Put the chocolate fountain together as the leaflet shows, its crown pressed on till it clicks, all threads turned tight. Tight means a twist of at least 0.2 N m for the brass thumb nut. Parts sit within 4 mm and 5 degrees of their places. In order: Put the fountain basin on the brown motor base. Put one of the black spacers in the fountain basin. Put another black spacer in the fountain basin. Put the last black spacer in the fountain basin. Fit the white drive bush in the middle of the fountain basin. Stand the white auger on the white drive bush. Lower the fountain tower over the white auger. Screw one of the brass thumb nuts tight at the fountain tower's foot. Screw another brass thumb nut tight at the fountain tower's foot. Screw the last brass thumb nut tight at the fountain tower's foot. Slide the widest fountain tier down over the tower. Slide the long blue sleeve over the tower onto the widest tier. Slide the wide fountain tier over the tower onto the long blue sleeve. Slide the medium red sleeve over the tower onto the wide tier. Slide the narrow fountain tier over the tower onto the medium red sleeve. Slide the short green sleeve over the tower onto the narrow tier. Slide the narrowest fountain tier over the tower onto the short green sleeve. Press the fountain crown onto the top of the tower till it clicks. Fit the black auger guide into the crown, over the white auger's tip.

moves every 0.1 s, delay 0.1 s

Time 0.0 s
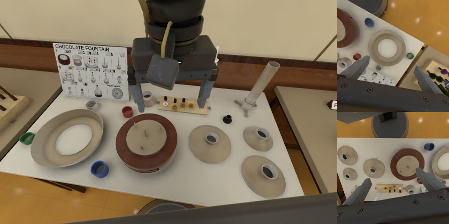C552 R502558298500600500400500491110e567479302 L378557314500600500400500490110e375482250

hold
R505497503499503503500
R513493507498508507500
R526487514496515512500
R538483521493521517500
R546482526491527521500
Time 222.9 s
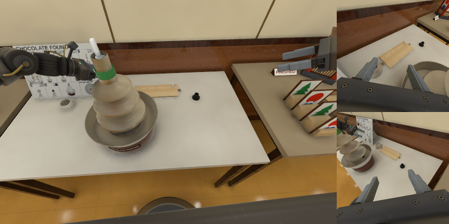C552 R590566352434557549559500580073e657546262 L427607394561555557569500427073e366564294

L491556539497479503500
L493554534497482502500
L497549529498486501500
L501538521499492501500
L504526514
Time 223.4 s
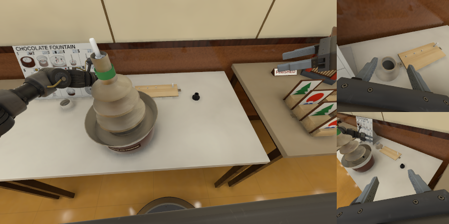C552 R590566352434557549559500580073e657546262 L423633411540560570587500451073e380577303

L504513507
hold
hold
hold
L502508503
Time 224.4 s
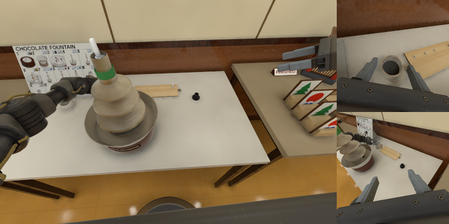C552 R590566352434557549559500580073e657546262 L427648418537560571589500454073e394584309

L502508503
L501503502
hold
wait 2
L500499500501500500460
L500499500501500500460
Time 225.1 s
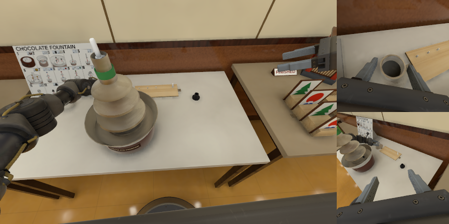C552 R590566352434557549559500580073e657546262 L427651420537560571589500454073e400586311

L500500500500500500460
L499500500500500500460
L499500500500500500490
L500500500500500500490
L500500500500500500490
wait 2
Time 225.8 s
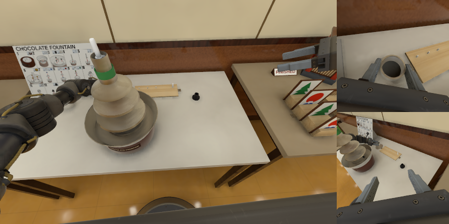C552 R590566352434557549559500580073e657546262 L427651420537560571589500454057e399586311

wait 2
L500488499
L501474498500501500500
L502455496500504500500
L506445490499509500500
L510437483500515500500
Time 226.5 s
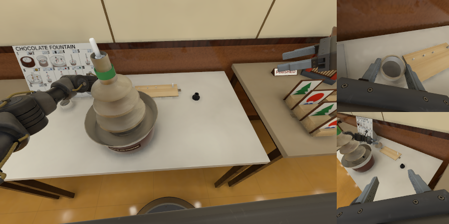C552 R590566352434557549559500580073e658546262 L428642419538560571588500453057e394581310

L514435476500520499500
L515434473500523499500
L516435473500522500500
L516434474500520500500
L517434474500519500500
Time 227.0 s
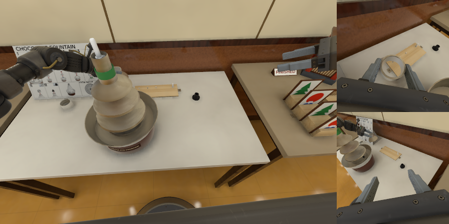C552 R590566352434557549559500581073e658546262 L434612409557560556570500429057e382563308

L517433474499518500500
L517434474499517500500
L517434473500515500500
L517435473500514500500
L516435472500512499500
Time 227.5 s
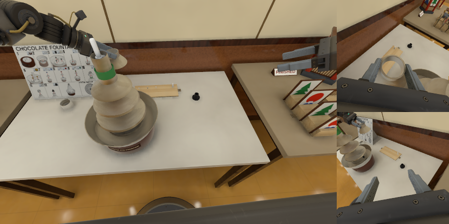C552 R590566352434557549559500580073e657546262 L442577395571560537545501411057e380539306

L516435472500511499500
L516436469500510500500
L515437467500509500500
L514440464500507500500
L513442460500505499500
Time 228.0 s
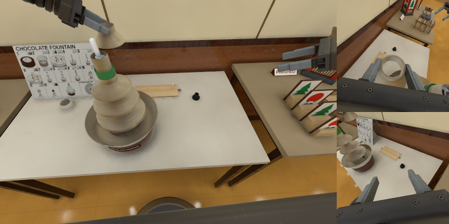C552 R590566352434557549559500580073e657546262 L449550382576560525531501405057e382524303

L510449454500503500500
L507457447
L502471441500499500500
L498487439500498499500
L496513453500498499500
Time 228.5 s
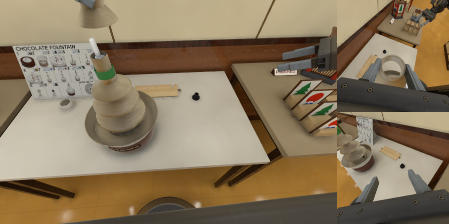C552 R590566352434557549559500581073e657546262 L453526356576560523528501404057e370517290

L496534472499499499500
L498548490
L500549498
L501541500500500500500
L500529499
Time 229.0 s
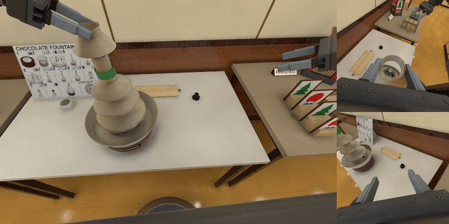C552 R590566352434557549559500580073e658546262 L453542346577560524530500405057e362529286

L500515499
hold
L500501500
hold
hold
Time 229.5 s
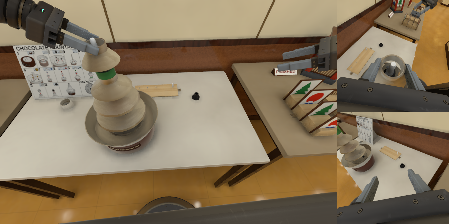C552 R590566352434557549559500580073e657546262 L453550346576560524530501405057e361534285

L499504500
L499509501
L499514501
L499515500
L499518500
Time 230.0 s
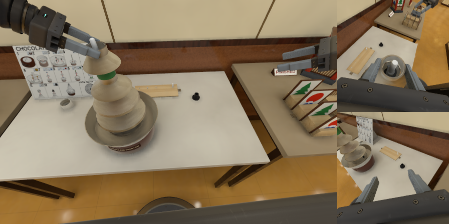C552 R590566352434557549559500580073e657546262 L452552346576560524530501405057e360536285

L500520500500499499500
L500519499
L500515499
L500508500
hold
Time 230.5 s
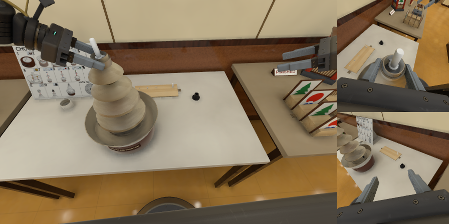C552 R590566352434557549559500580073e658546262 L452562346577559525531500405057e358542284

hold
hold
L500500500500500500516
hold
L499499500
hold
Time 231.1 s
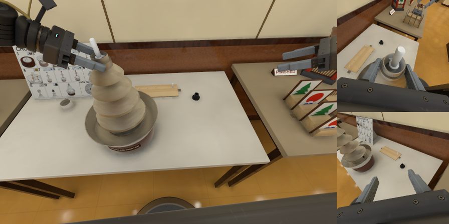C552 R590566352434557549559500580073e657546262 L452562346577559525531500405061e359542285

hold
L500500499
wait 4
L491493497
L480486494
L465477491
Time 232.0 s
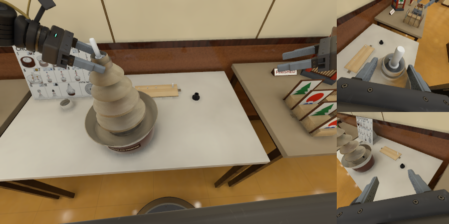C552 R590566352434557549559500580073e657546262 L451561345577559525531500405073e358541284

L454478491500498500500
L446493498500493500500
L443515507500488500500
L442531514500485500500
L443537518500484500500e484515468
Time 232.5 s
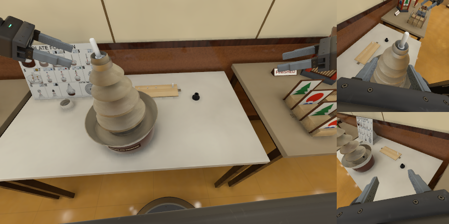C552 R590566352434557549559500581073e657546262 L429557344574559531538501408073e350541271

L445540519500483500500
L447542519501482500500
L449544519501482500500
L450546520500482500500
L451546521500483500500
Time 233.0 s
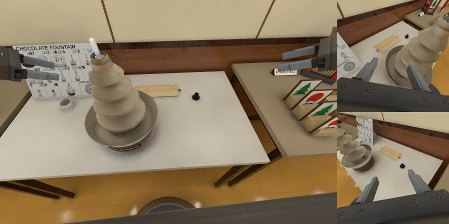C552 R590566352434557549559500580073e657546262 L403576353563558551563501422073e344549257

L452548521500483500500
L455549521501483500500
L456550521501483500500
L457550522501483500500
L458551523500483500500
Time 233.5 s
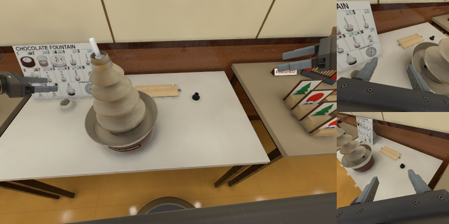C552 R590566352434557549559500580073e657546262 L380599363547558567582501442073e343557253

L460552523500484500500
L461552523500485499500
L461553523501485500500
L463552524501485500500
L471551524501488500500e516525527
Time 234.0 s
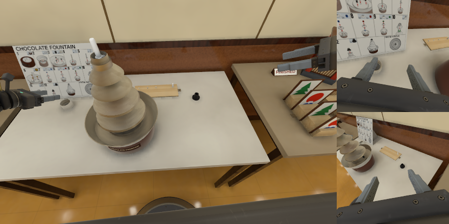C552 R590566352434557549559500580073e657546262 L360625374528558577594500465073e346567260

L479547523500491500500
L490538519500495500500
L498526514
L502513509501499500500
hold
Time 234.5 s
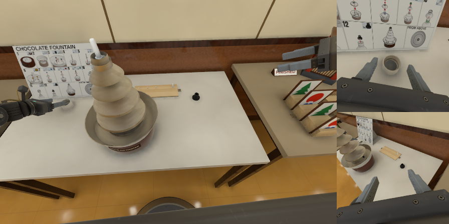C552 R590566352434557549559500580073e657546262 L351646383518558580598500478073e355579272

hold
hold
L501500500
hold
L501501501
L502507505
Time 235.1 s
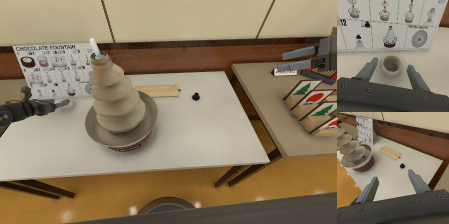C552 R590566352434557549559500580073e657546262 L351647384518557580598500478073e355579273

L503515509
L504521512
L503521512
L503518510
L502514507
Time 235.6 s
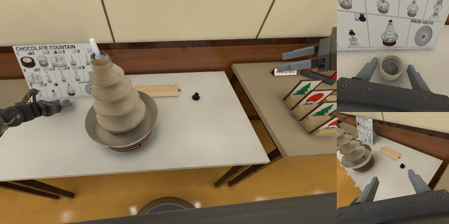C552 R590566352434557549559500580073e657546262 L352655389518557580598500478073e362586280

L501508503
L500503501
hold
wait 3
L500499500500500500460
L500499500500500500460
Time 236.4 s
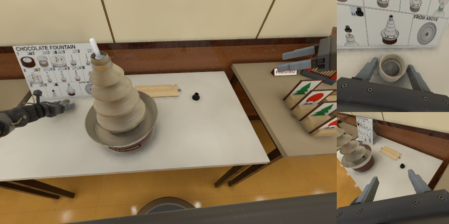C552 R590566352434557549559500580073e657546262 L353657390518557580598500478073e364587282

L500500500500500500460
L500500500500500500460
L500500500500500500490
L500500500500500500490
L500500500500500500490
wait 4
L500488500
L502475499
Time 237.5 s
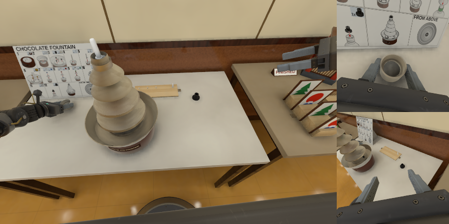C552 R590566352434557549559500580073e657546262 L353657390518557580598500478058e363586282

L509458497500502500500
L521449493500504499500
L534446489500507499500
L543448486500509500500
L547448485500510500500
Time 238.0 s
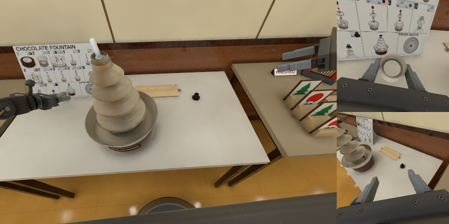C552 R590566352434557549559500580073e658546262 L360638388521557579597500474058e354575274

L546447485500511500500
L545445484500511499500
L544444484500512499500
L543443485500512499500
L542443485499512500500
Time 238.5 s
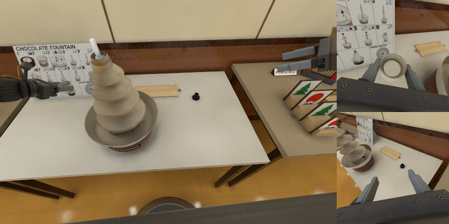C552 R590566352434557549559500580073e657546262 L383610379536557574590500456058e348561266

L541443485499512500500
L541443485500512500500
L541442485500513499500e502475507
L541441484500513500500
L541441483500513500500
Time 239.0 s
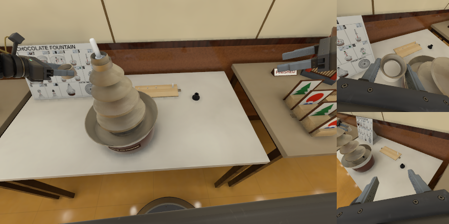C552 R590566352434557549559500580073e657546262 L401585373548557567581500441058e348553267

L542442483500514500500
L541443483500514499500
L542443482500515499500
L543444480500515500500
L544446478500516500500
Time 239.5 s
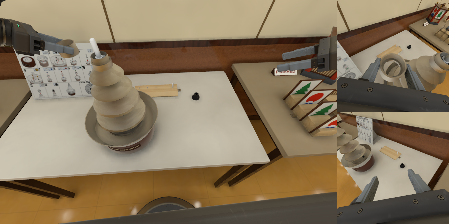C552 R590566352434557549559500580073e657546262 L421558364562557554566500425058e352541274

L546449476500517500500
L549454473500518500500e519471517
L551470470499519500500e518478516
L550488469500519500500
L534515478500514500500
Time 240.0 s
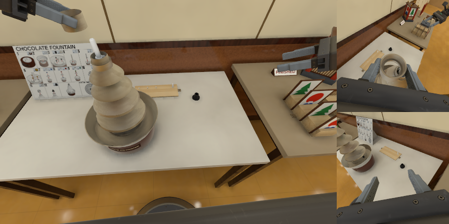C552 R590566352434557549559500580073e657546262 L446534350575558532539500408058e362526284

L515534490
L502539498
L498530499
L499516499
L500506500500500500500
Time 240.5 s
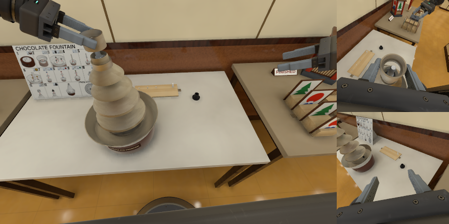C552 R590565352434557549559500580073e658546262 L453547346578557525530500405058e361533285

L501501500
L500500500
hold
hold
hold
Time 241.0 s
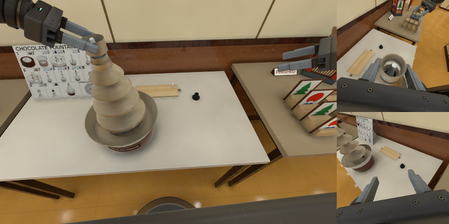C552 R590566352434557549559500580073e657546262 L452548346578557525530500405058e360535285

L500499500
hold
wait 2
L500500499
L501501499
L502503499
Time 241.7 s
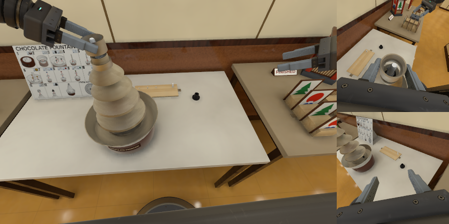C552 R590566352434557549559500580073e657546262 L452548346578557525530500405058e360534285

L501505499
L501506499
L500506500
L500507500
L499507500
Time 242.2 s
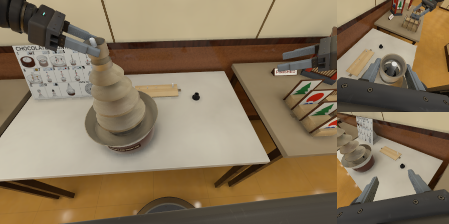C552 R590566352434557549559500580073e657546262 L453551346578557525530500405058e360536285

L500506500501500500500
L500506500
L501504500
hold
L501501500
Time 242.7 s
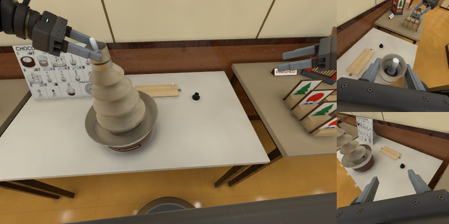C552 R590566352434557549559500580073e658546262 L453554346578557526530501405058e359538284

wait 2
L501502500
L501504500
L501506500
L501509500
L501511500
L501513500
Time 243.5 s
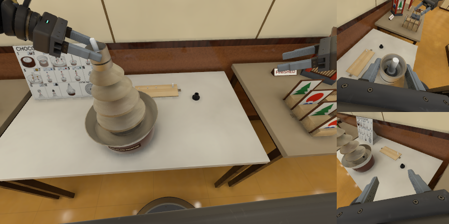C552 R590566352434557549559500580073e657546262 L453554346579556526530502405058e359538284

L501515500
L501516500
L501516500
hold
hold
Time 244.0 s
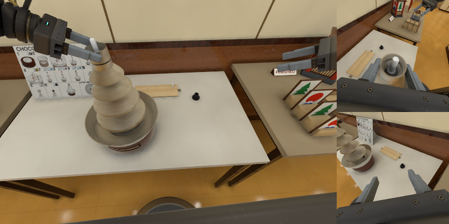C552 R590566352434557549559500580073e657546262 L452554346579555527531503405058e358540284

L501513500
L501510500
L501507500
L501504500
L501501500
L501499500
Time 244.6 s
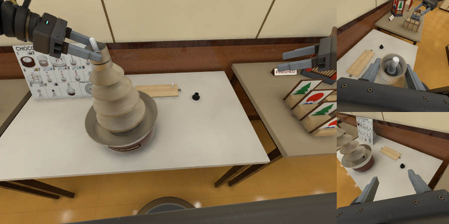C552 R590565352434557549559500580073e657546262 L453554346579556527531502405058e358539284

L501498500
hold
hold
L500500500500500500500
hold
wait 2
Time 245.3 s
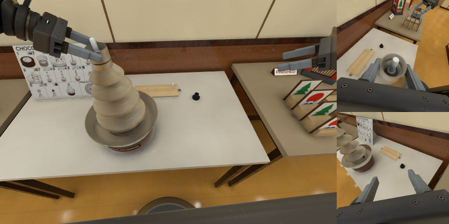C552 R590565352434557549559500580073e657546262 L452554346578557526531502405058e359538284

L501499500500500500516
L501498500
L501498500499501500500
hold
hold
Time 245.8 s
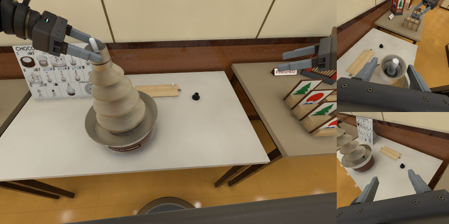C552 R590566352434557549559500580073e657546262 L453553346578557525530501405074e359538284

L499500499
hold
hold
L500500500
hold
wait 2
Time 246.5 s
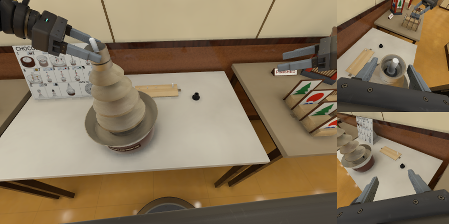C552 R590566352434557549559500580073e657546262 L453553346578557525530501405074e359538285

hold
hold
hold
L500501500
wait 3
R495509507500499500467 L491493497
R489519514 L481486493
R481532524499498499500 L466477490500499500500
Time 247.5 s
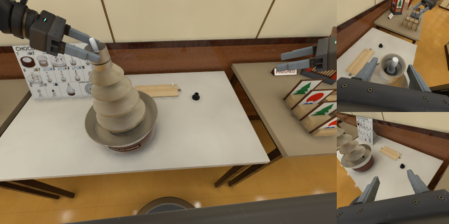C552 R589568354434557548559500581061e657545262 L451552345578557525530501405074e359538284

R475540531499497498500 L456476487500498500500
R471547537499497498500 L445482486500494500500
R470550540499497498500 L439495485500490500500
R470550540499497498500 L436510487500485500500
R470550540499496498500e473501553 L437520488499483500500
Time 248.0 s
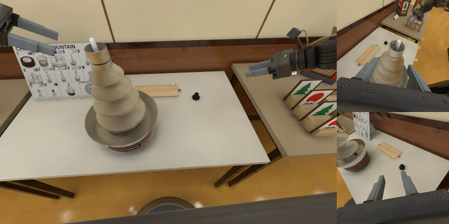C552 R577588370433560544555500584040e652541279 L427545339576557533539501408074e350536269

R470551539500496499500e469504552 L440531489499481500500
R471552539500497499500e465512552 L443535491499480500500
R471552537499497499500e463518549 L448536492499481500500
R470552537499498498500 L454531493500483500500
R471555536500498498500 L464524494500487500500
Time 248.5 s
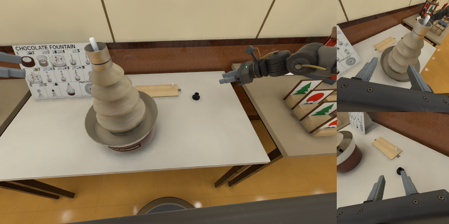C552 R562613388432563538549501587040e636544304 L399560334562557554566500425074e342545243

R471555534500498499500 L474516496500491500500
R473554529500498499500 L486508498
R476549524500499499500 L495503500500498500500
R481539516
R487528509500500500500
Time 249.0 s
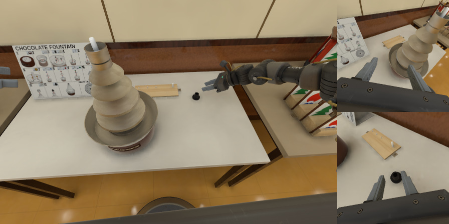C552 R549638402432564535546500589040e616560322 L390565333556557560574500432074e341548233

R494515504 L501499499
hold
hold
hold
hold
R496508502
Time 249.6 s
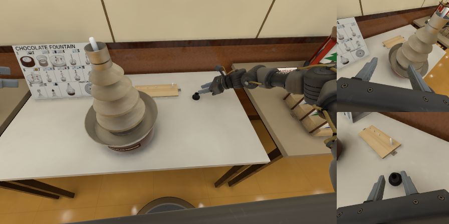C552 R547643404432564535546500589040e610566325 L390565333556557561574500432074e341549233

R493515503
R490522504
R491520505501500500500
R491518504
R494514503
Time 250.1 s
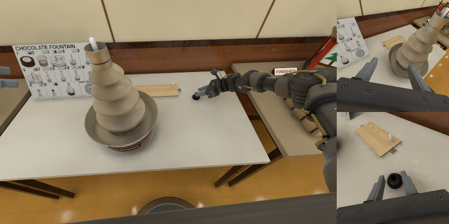C552 R543651406432564535546500589040e605571326 L390565333556557560574500432074e341548233

R496508501
hold
R500500500
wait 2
R500500500500500500460
hold
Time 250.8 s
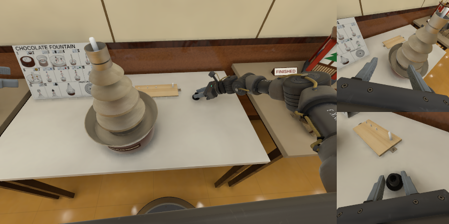C552 R542654406432564535546500589040e602575327 L390565333556557560574500432074e341549233

hold
hold
hold
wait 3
R500488500
R499474499
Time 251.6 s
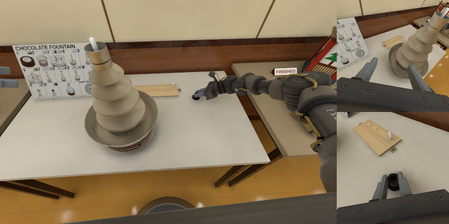C552 R542654406432564535546500589025e602575327 L390565333556557560574500432074e341549233

R495456495
R490446488
R482440481
R476440475e518455494
R472442471
